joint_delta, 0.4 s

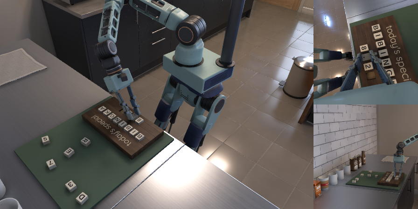R joints 71 69 77 124 -50 51 -64, 397 56 68, -6 50 -87, 99 14 1, 29. Torso joints 398. Base. Camera 842 745 806, -49 -59 -65, -77 63 1

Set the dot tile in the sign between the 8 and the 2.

R497505494499492498502492 T501 B500500500
